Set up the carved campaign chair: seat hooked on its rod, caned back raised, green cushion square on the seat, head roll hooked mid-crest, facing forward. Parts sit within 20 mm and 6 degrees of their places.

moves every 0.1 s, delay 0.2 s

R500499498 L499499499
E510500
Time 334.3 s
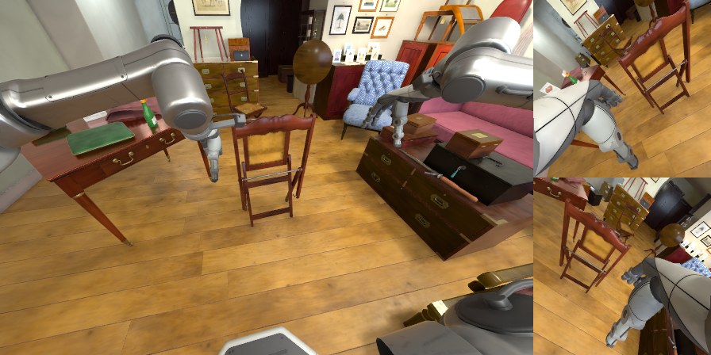C541 R585563368500600500477500597104t509490633i525612635m507613635r489613631e646526275 L467577347500600500523500403104t509510633i525388635m506387635r489387631e390534298 E487541

E534500
E562500
E579500
E574500
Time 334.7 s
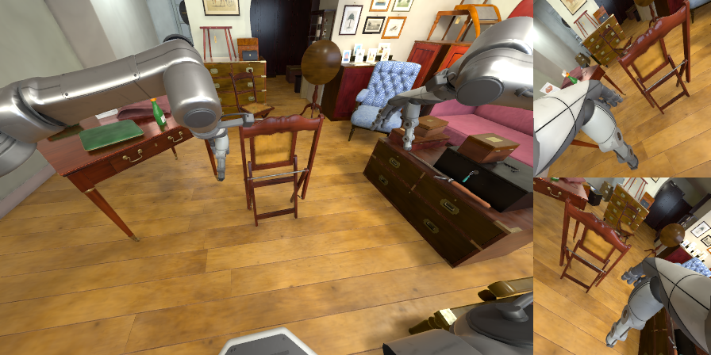C541 R594563362500600500484500599104t509490633i525612635m507613635r489613631e649526265 L476577350500600500517500401104t509510633i525388635m506387635r489387631e395534306 E491541

E550500
hold
hold
hold
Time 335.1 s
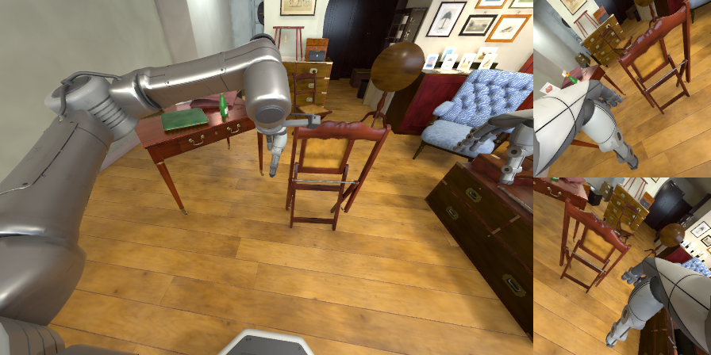C541 R629563332500600500512500599104t509490633i525612635m507613635r489613631e655526222 L511577353500600500488500401104t509510633i525388635m506387635r489387631e421534333 E508541

hold
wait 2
R488485500500497500500t500502501i500498501m500498500r500498500 L491489496502499496500t500498501i500502501m500502500r500502500
R477470501500495500500t501505501i500495501m500494500r500495500 L482477493504497491500t501495501i500505501m500506500r500506500
R469458502500493501500t501508500i500492500m500491500r500492500 L474468491505496487500t501492500i500508500m500509500r500509500
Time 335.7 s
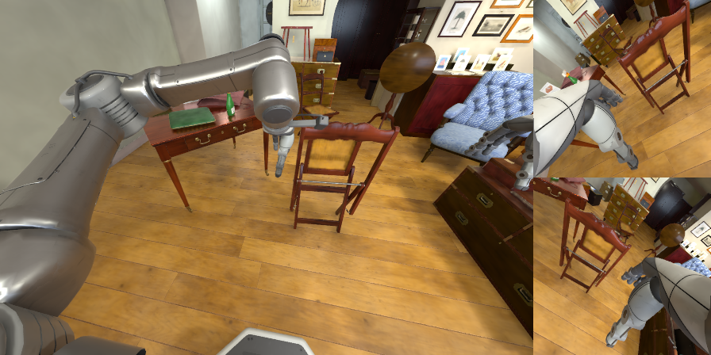C541 R631563329500600500514500599104t509490633i525612635m507613635r489613631e654526220 L514577353500600500487500401104t509510633i525388635m506387635r489387631e423534334 E509541

R465455502499492501500t502509500i500492499m500490500r500490500 L472465491506495486500t502490500i500508499m500510500r500510500
R464453503499491501500t502510500m500490500r500489500 L472464490506495486500t501497500m500505500r500505500
R465454503499491501500t502510500i500495499m500490500r500489500 L473466490506496487500t501497500i500501499m500505500r500505500
R470461503499492501500t502510500i500493500m500490500r500490500 L476471491505496489500t500497500i500502500
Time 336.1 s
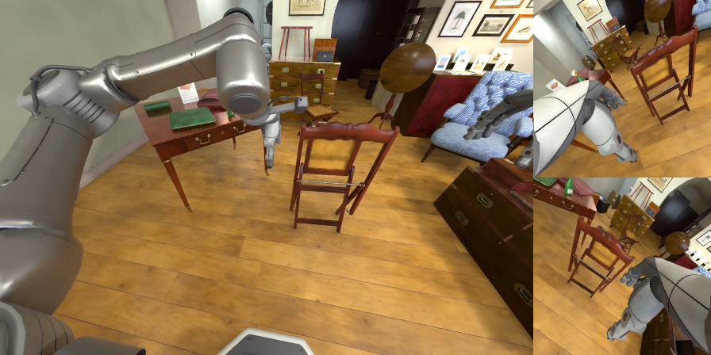C541 R620549330499600500505500600088t510499634i525602636m506603635r489604631e657536233 L506566350516598508493509401088t510501634i525398636m506397635r489396631e410531329 E509541

R477470502499494500500t501504500m500495500r500495500 L482478494503497491500t500491501i500505501m500502500r500502500
R487483500500497500500t501504500i500494500m500496500r500497500 L491488496t500499500i500502500
R495494499t500501500i500499500m500499500 Lt500501500
Rt500510500i500495500m500497500 L500499499500500500500
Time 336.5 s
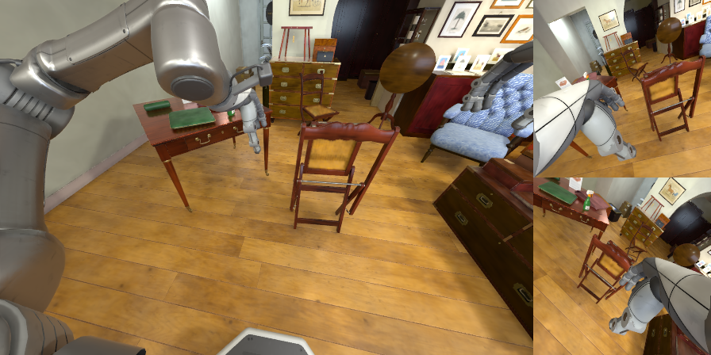C541 R608533331498600498494502600067t512510634i525594635m506592635r489592631e654535251 L497553347531594517501517402078t511496634i525402635m506401635r489401631e397528321 E509541

Rt500501500i500498500m500499500
Rt500506500i500496500m500498500
Rt499496500i501500500m500501500
R498498499i501500500 L499499499
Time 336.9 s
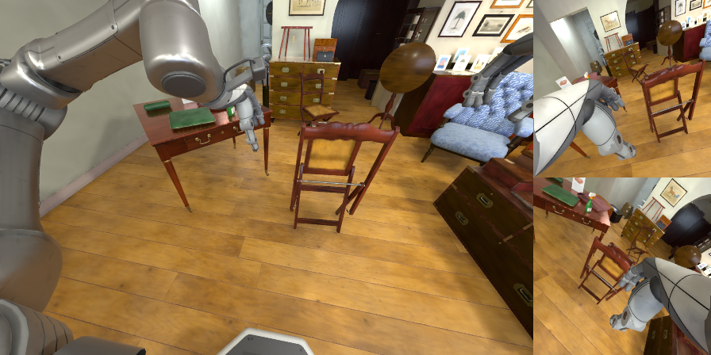C541 R607531331498600498493502600058t513516634i525590635m506589635r489591631e654535252 L496552346532593517501517402079t511496634i525402635m506401635r489401631e395528320 E509541

Ri500501500m500501500 L499498499
R499498498
hold
R499499499
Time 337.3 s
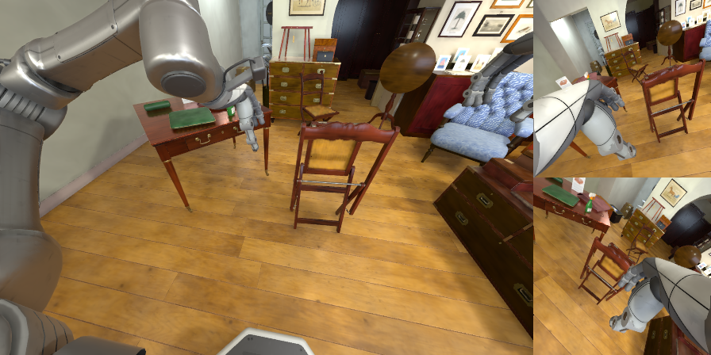C541 R606531331498600498493501600061t512512634i525589635m506590635r489591631e654535253 L496552346532593517501517401079t511497634i525402635m506401635r489401631e395528320 E509541

hold
B501501498
B503505494
B507511487
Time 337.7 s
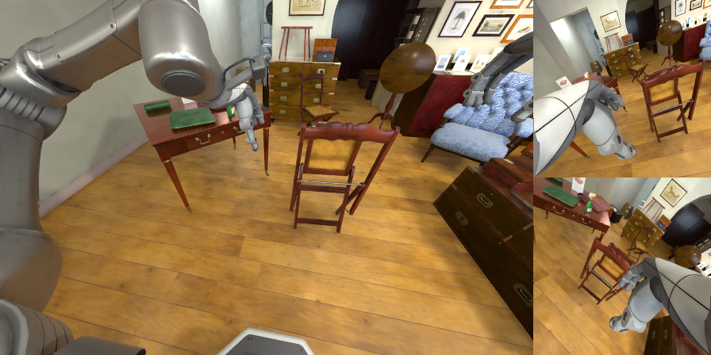C541 R606531331498600498493501600062t512512634i525590635m506590635r489591631e654535253 L496552346532593517501517401079t511497634i525402635m506401635r489401631e395528320 E509541

B512516479
B516522472
B520527466
B523532459
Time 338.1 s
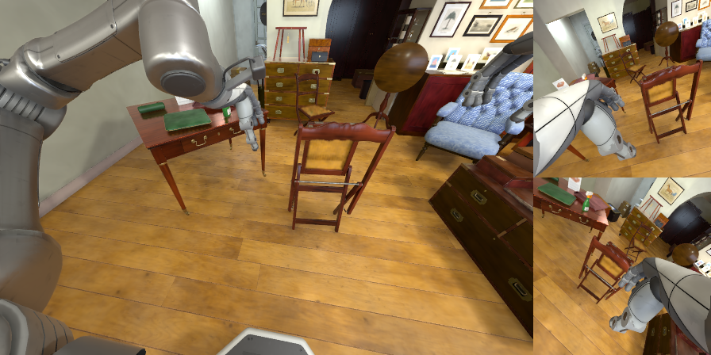C541 R606531331498600499493501600062t512512634i525590635m506590635r489591631e653535253 L496552347532593517501517402079t511497634i525402635m506401635r489401631e395528321 E509541

B527536453
B531541447
B534544442
L498500500 B537548437
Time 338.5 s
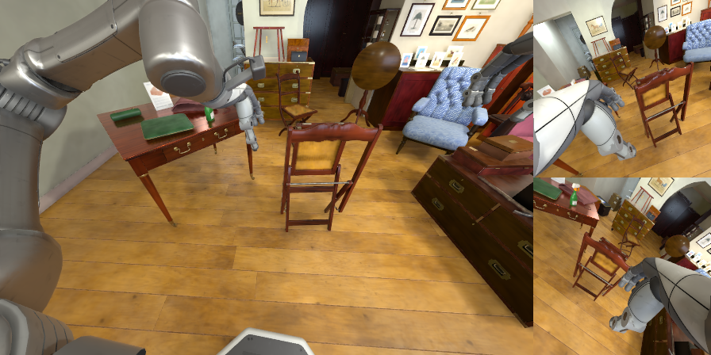C541 R606531331498600498493501600062t512512634i525590635m506590635r489591631e654535253 L496552347532593517501517402079t511497634i525402635m506401635r489401631e395528321 E509541

B539551433
B542553430
B544555427
B545557424
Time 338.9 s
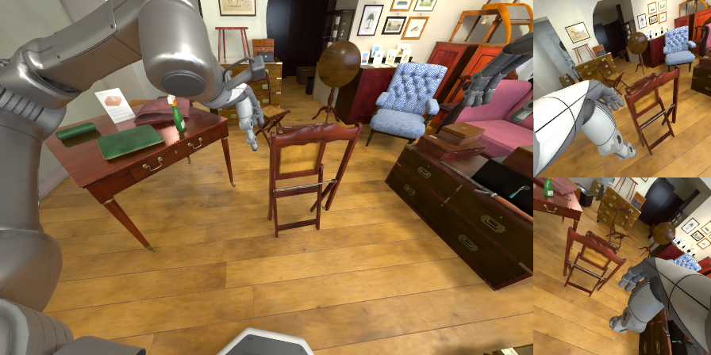C541 R606531331498600498493501600062t512512634i525590635m506590635r489591631e654535253 L496552347532593517501517401079t511497634i525402635m506401635r489401631e395528320 E509541

B546559422
B547559422
B547559421
B547558422
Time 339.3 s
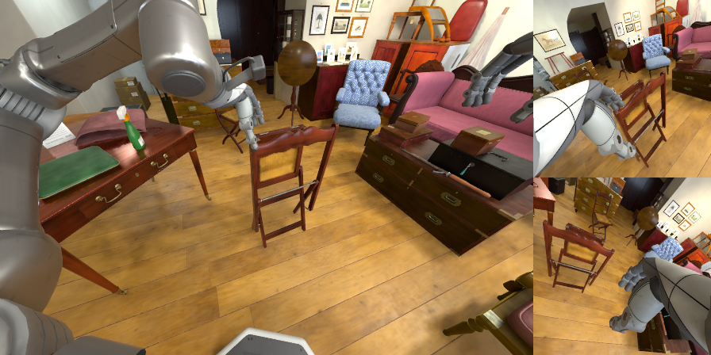C541 R607531331498600498493501600062t512512634i525590635m506590635r489591631e654535253 L496552346532593516501517401079t511497634i525402635m506401635r489401631e395528320 E509541

B546558423
B545557425
B543555427
B541552431
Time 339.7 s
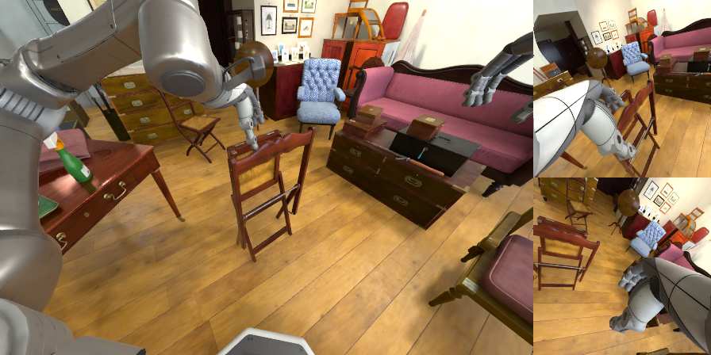C541 R607531331498600498493501600062t512512634i525590635m506590635r489591631e654535253 L496552346532593516501517401079t511497634i525402635m506401635r489401631e395528320 E509541

B539550435
B536547439
B533543443
B529539448
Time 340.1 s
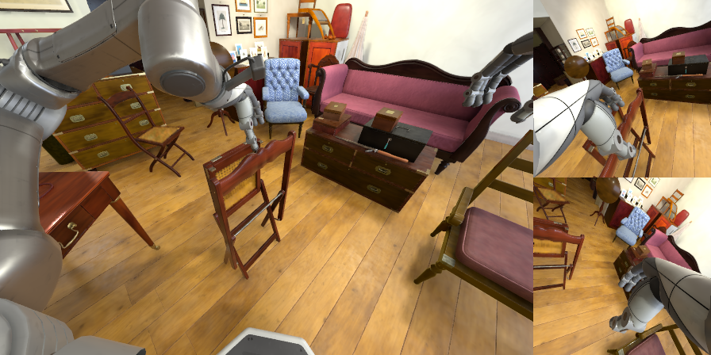C541 R607531331498600498493501600062t512512634i525590635m506590635r489591631e654535252 L496552346532593516501517401079t511497634i525402635m506401635r489401631e395528320 E509541

B526535455
B522530461
B519525468
B515520474
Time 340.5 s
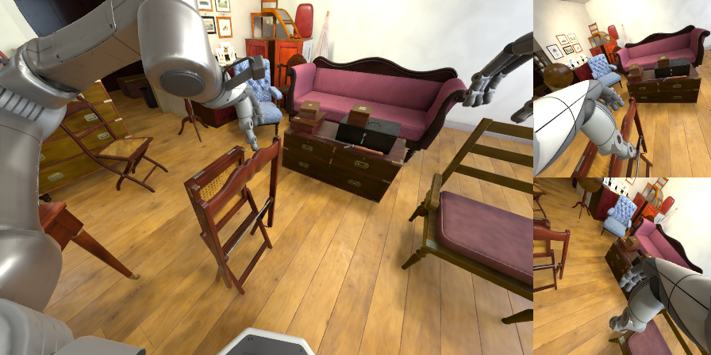C541 R606531331498600498493501600062t512512634i525590635m506590635r489591631e654535252 L496552346532593516501517401079t511497634i525402635m506401635r489401631e395528320 E509541

B510515481
B506509488
hold
hold
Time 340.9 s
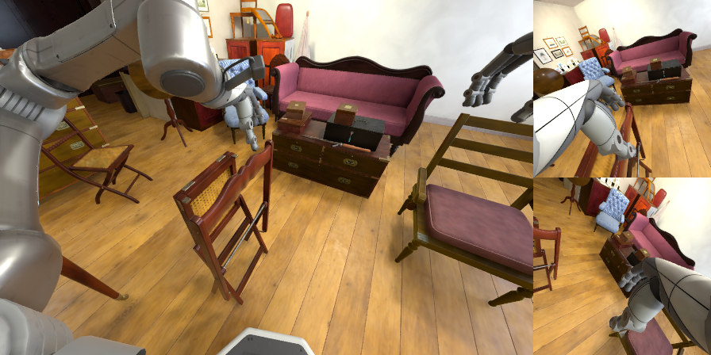C541 R606531331498600498493502600062t512512634i525590635m506590635r489591631e654535252 L496552346532593516501517401079t511497634i525402635m506401635r489401631e395528320 E509541

hold
hold
hold
R486503501500497500500 L482507501501501495500
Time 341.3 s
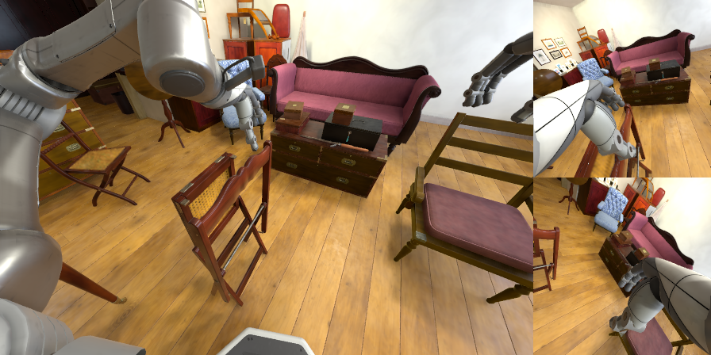C541 R606531331498600498493501600062t512512634i525590635m506590635r489591631e654535252 L496552346532593517501517402079t511497634i525402635m506401635r489401631e395528320 E509541

R472507502500493501500 L464515502503501490500
R458509503499491501500 L449522503503502487500
R454511504499490501500 L444524503503502486500
R454513504499489501500 L444525503504502485500
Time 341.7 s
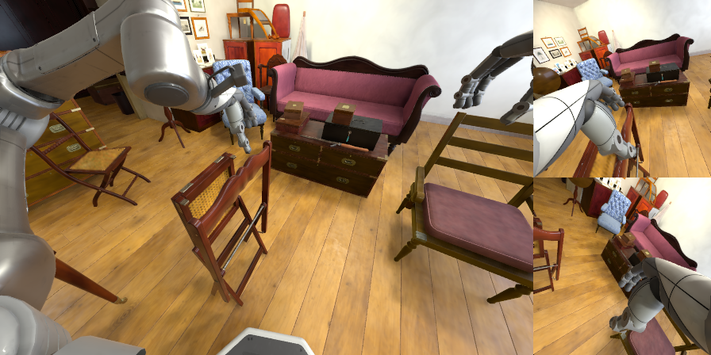C541 R603532331497600498490501600062t512512634i525590635m506590635r489591631e652536255 L492554347536592517501518402079t511497634i525402635m506401635r489401631e384532313 E509541

R456513504499488502500 L445525502504502485500
R456512504499489502500 L445525502504503485500
R458512504500490502500 L448523503504502486500
R469509503500492502500 L462517502503501490500
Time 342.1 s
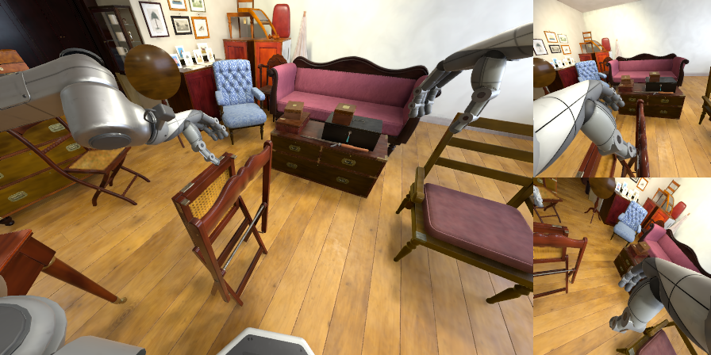C541 R583538333496600496473503596062t512512634i525590635m506590635r489591631e649539268 L468565348556580521502524403079t511497634i525402635m506401635r489401631e360535279 E509541

R483505502500495501500 L478509501501501494500
R490503501500497501500 L487505500501501496500
R491503500500498501500 L488505501501500496500
R490502499500498501500 L486505501501499496500
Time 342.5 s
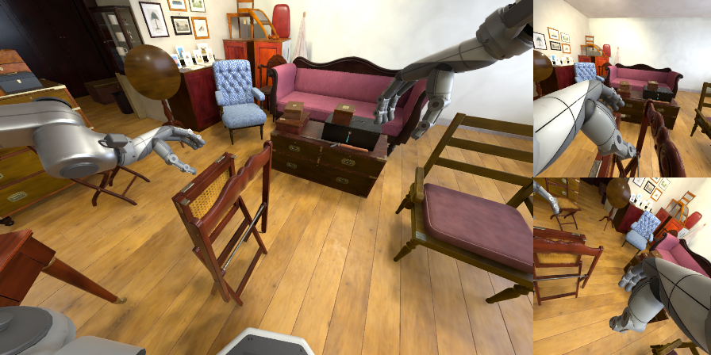C541 R569542335495600495462503592062t512512634i525590635m506590635r489591631e645541277 L452572349568570523504528404079t511497634i525402635m506401635r489401631e358523257 E509541

R490502500500497500500 L486504501501500497500e506488495
R490502500500497500500 L489505500501501497500e507485499
R491502500500498501500 L490507499500501497500e506488501
R487503501500497501500 L484508500501501495500e505491501
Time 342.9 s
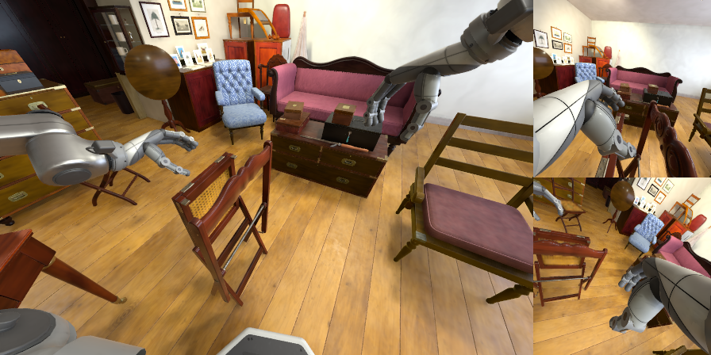C541 R565543335495600494459503591062t512512634i525590635m506590635r489591631e643542280 L447574350572565524505530405079t511497634i525402635m506401635r489401631e359519254 E509541

R473507502500493501500 L468514501503501491500e504493502
R460511504499490501500 L453523502504501487500
R454513504499489502500 L447528502504501485500
R454513504499489502500 L448531500504501484500
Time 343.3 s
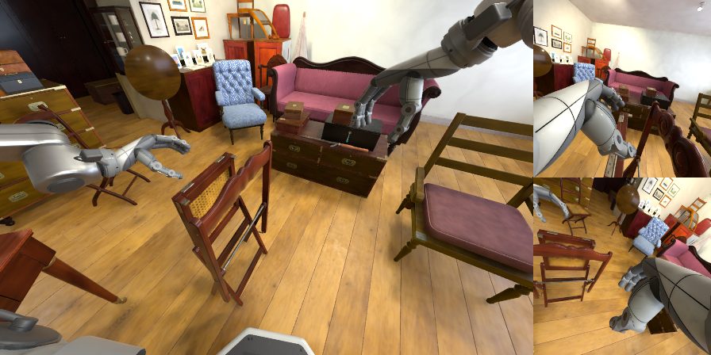C541 R558545336494600494453503588062t512512634i525590635m506590635r489591631e639544285 L439578351577559524506531405079t511497634i525402635m506401635r489401631e361513254 E509541

R455512504500489502500 L454535496504499483500
R455512504500489502500 L461538491504497482500
R456513504500489502500 L471540487504494481500
R457513504499489502500 L482541484504492482500
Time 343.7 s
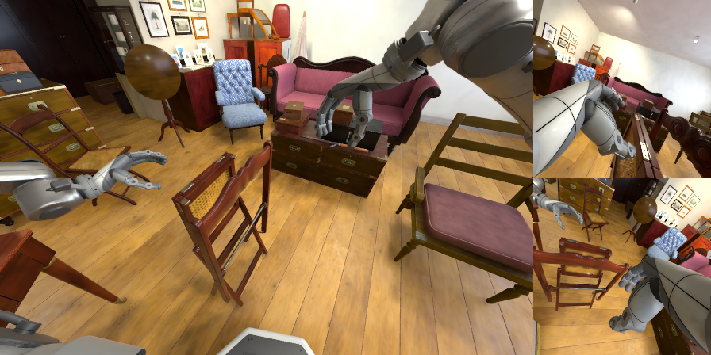C541 R538551338493599491439503580062t512512634i525590635m506590635r489591631e629547297 L418590351588538527513535407079t511497634i525402635m506401635r489401631e357524256 E509541

R456513504500489502500 L493542480504489483500
R456512504500489502500 L502541477503488484500
R456513504500489502500 L511540474502487485500
R456513504499489502500 L517539473502487485500
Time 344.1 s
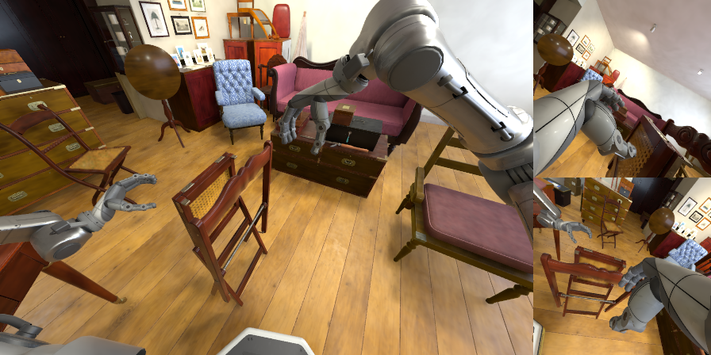C541 R520557340493599489427503569062t512512634i525590635m506590635r489591631e616551308 L409607345591513538532535412079t511497634i525402635m506401635r489401631e352546255 E509541

R456512504499489502500 L520538472501486485500
R455512504500489503500 L521539471501486486500
R456512504500490503500 L522538471501486486500
R459512504500490502500 L521536473501487487500
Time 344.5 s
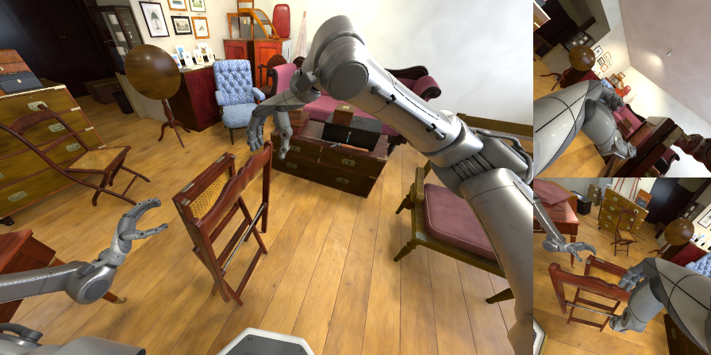C541 R500562341493599486417502556062t512512634i525590635m506590635r489591631e601554316 L415623334583492556555528422079t511497634i525402635m506401635r489401631e352573248 E509541

R467510503500492502500 L518531478501489489500
R477506502500494502500 L513523484501492492500
R489502501 L508511491
L503502496500499499500
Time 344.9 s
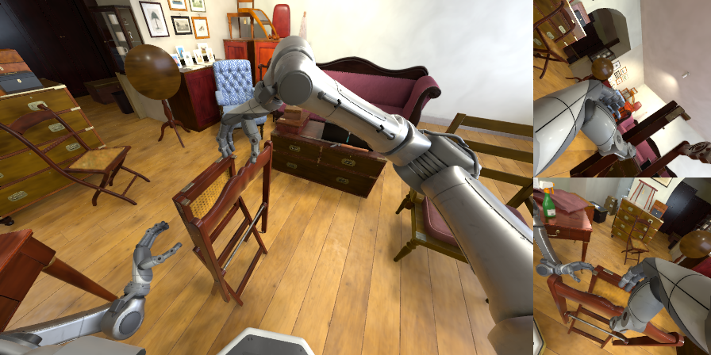C541 R483567343493599484410501543062t512512634i525590635m506590635r489591631e586557321 L422638325568477570574517435079t511497634i525402635m506401635r489401631e360600237 E509541

hold
hold
hold
hold
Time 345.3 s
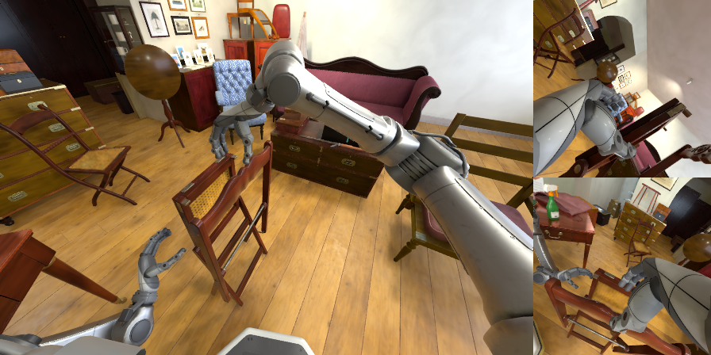C541 R480568343493598484409500541062t512512634i525590635m506590635r489591631e583558321 L424641322564474572577515437079t511497634i525402635m506401635r489401631e362605235 E509541

R502499499 L501499500
R503499499 L502499500
hold
hold
R501501499t500501500 L501498501t500501500i500501500
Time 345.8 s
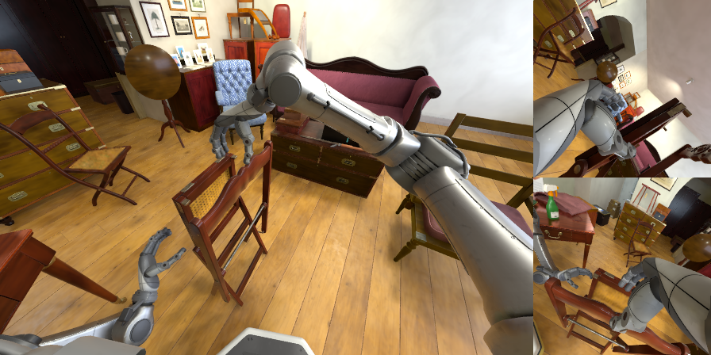C541 R480568343492598484409500541062t512512634i525590635m506590635r489591631e584558321 L424641323564474572577515437079t511497634i525402635m506401635r489401631e362605235 E509541

R500513497t501504500i500496500m500496500r500496500 L506497509499500498500t500498500i500505500m500504500r500504500
R498525495t501505500i500495500m500495500r500495500 L511495518499500497500t501497500i500506500m500505500r500505500
R498532493t501505500i500495500m500495500r500495500 L514494522499500497500i500506500m500505500r500505500
R498531493t501504500i500495500m500495500r500495500 L515493520499500498500t501497500i500506500m500505500r500505500
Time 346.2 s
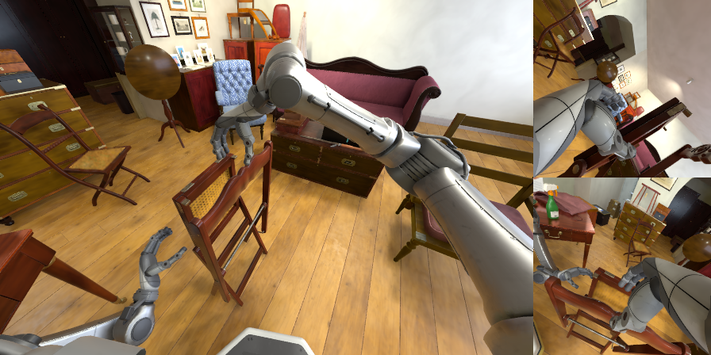C541 R480570343492598484409500541060t512513634i525589635m506589635r489590631e584560321 L425640324564474572577514437078t511497634i525403635m506402635r489402631e363605236 E509541

R498528494t501504500i500495500m500495500r500495500 L515493517t501496500i500506500m500505500r500505500
R498526494t501504500i500495500m500495500r500495500 L515493516i500505500m500505500r500505500
R498524495t501504500i500495500m500495500r500495500 L513493515t501496500i500505500m500505500r500505500
R499521496t501504500i500495500m500495500r500495500 L512493513t501496500i500505500m500505500r500505500
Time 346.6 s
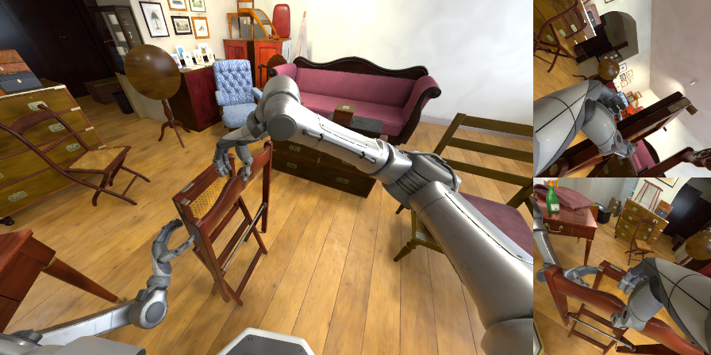C541 R479583341492598484409500541047t513519634i525582635m506582635r489583631e585568320 L431638333563473573577510437066t512492634i525412635m506409635r489409631e365610240 E509541

R500512497t501504500i500495500m500495500r500495500 L508495507t501496500i500505500m500505500r500505500
Rt501504500i500495500m500495500r500495500 Lt501496500i500504500m500505500r500505500
R501500498t501504500i500495500m500495500r500495500 Lt501495500i500504500m500505500r500505500
Rt501504500i500495500m500495500r500495500 Lt501495500i500504500m500505500r500505500
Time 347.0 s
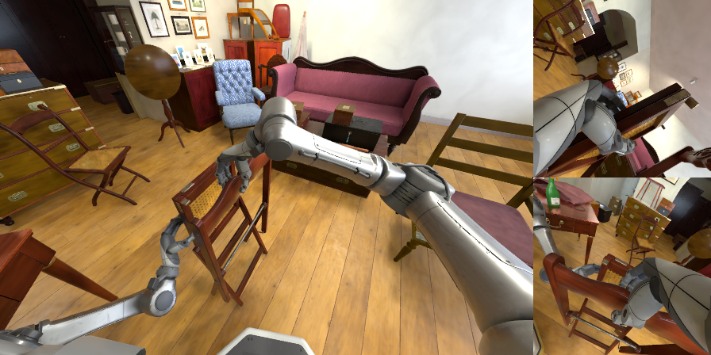C541 R478592340492598484409500541037t514523634i525576635m506576635r489577631e586574318 L435636338563473573577510437056t512488634i525417635m506415635r489414631e367613243 E509541

Rt501504500i500495500m500495500r500495500 Lt501495500i500504500m500505500r500505500
Rt501504500i500495500m500495500r500495500 Lt501495500i500499500m500505500r500505500
Rt501504500i500495500m500495500r500495500 Lt501495500i500499500m500502500r500505500
Rt501504500i500495500m500495500r500495500 Lt501495500m500500499r500505500
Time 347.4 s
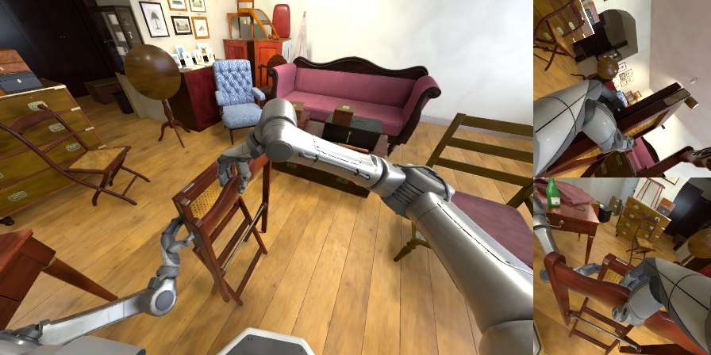C541 R478592339492598484409500541024t515529634i525569635m506569635r489570631e586575318 L435636338563473573577510437044t513482634i525422635m506422635r489422631e367613243 E509541

Rt501504501i500499500m500499500r500495500 Lt501496500r499500500
R501499499t501504500r500499500 Lt501496500r500499500
Rt501505500 Lt501496500
Rt501506500 Lt501496500m500500501
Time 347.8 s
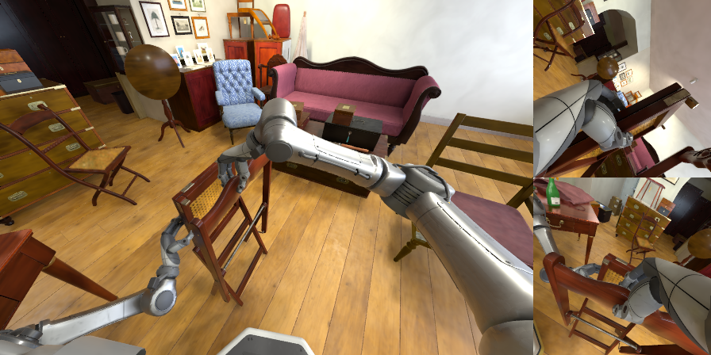C541 R478592339492598484409500541015t516533634i525565636m506565636r489564632e586575318 L435636338563473573577510437039t514476634i525421635m506422635r489424632e368613243 E509541

Rt501509497i499494498m500496498r500497499 Lt500493499i500505500m500502500r500502499
Rt502524490i498484494m500491496r500495498 L501499500t502477493i499514497m500508498r500505499
Rt505538481i497476490m500486494r500492497 Lt504463485i498523493m500513495r500507498
Rt505541478i496475489m499486494 Lt505459482i498525492m500513495r500507498
Rt505541478m499486494 L501499499t505458481i498525492m500514495r500507498
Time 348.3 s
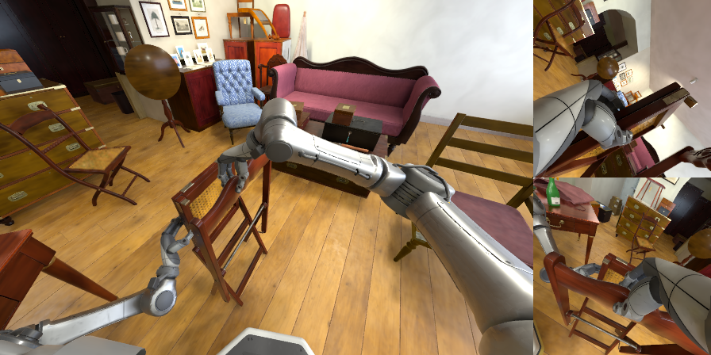C541 R479592339492598484409500541011t516537634i525564635m506565635r489565632e586575318 L435636338563473573577510437035t515472634i525422636m506422635r489423631e368613243 E509541

R504498497t505541478m499487494 L504498497501501502500t505459482e499499504
R508499495t505541478 L508498495503501506500t505459482e500500505
R513500493501500501500t505541478 L514498493505500511500t505459482m499514496e502503504
R517501491t506541478 L519499490506500514500t505459481
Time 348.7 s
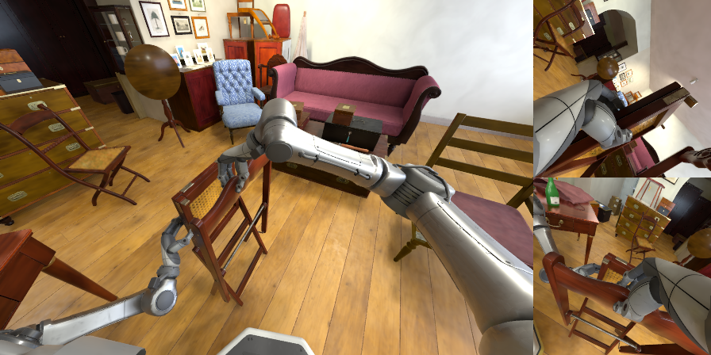C541 R479592339492598484409500541010t516538634i529563635m507564635r489564631e586575318 L436636338563473573577511437033t515471634i525422635m507422635r489424631e368613244 E509541

R521502489501499501500t506541478 L523501489507501516500t505459481
R521502489500499501500t506541478 L523503488508501517500t505459481
R517502491500500501500t506541478i493476489 L520506490509501518500t504459481
R512502493500500501500t506541478 L516509492508500518500t504459481
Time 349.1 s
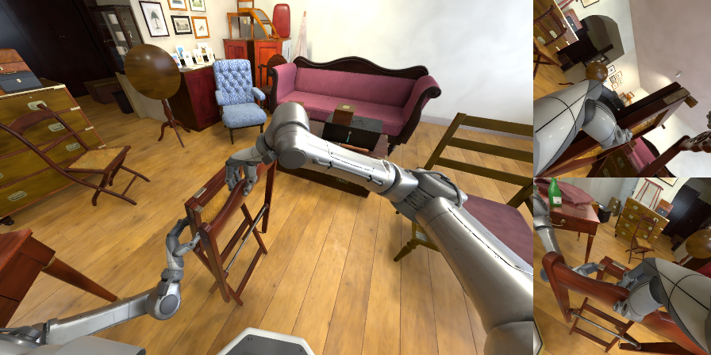C541 R484593337491599485409498541010t516538634i528563635m507564635r489564631e593577315 L442636336567478571574527439033t515471634i525423635m506423635r489424631e369615244 E509541

R510503495501499501500t506541478 L513512493508500518500t504459481
R510503495t506541478 L512514493508501518500t504459482
R510502496500501501500t506541478 L512515494508501518500t504458482
R510502496500501501500t506541478 L511516494507500517500t504458482
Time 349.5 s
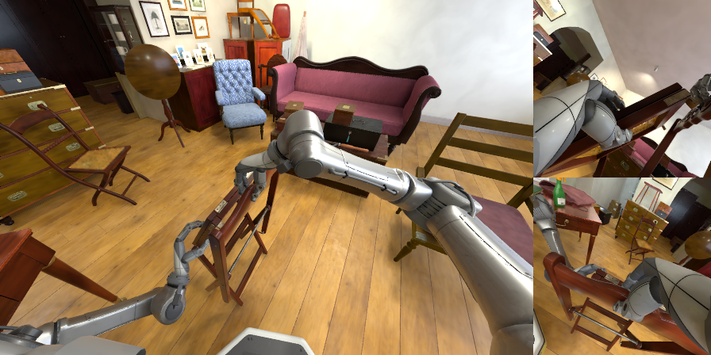C541 R490596334489598486409495540010t516537634i520563635m507564635r489564631e599580312 L451640332571489569562555444033t515472634i525423635m506423635r489424631e372618246 E509541

R510502495501501501500t505542478 L510517495507500517500t505458482
R510502495t505542478 L509518495507500517500t505458482i497523493
R510503496500501501500t505542477 L507520496507500517500t505458481e504502509
R508503496t505542477 L505521497507500517500t505458481
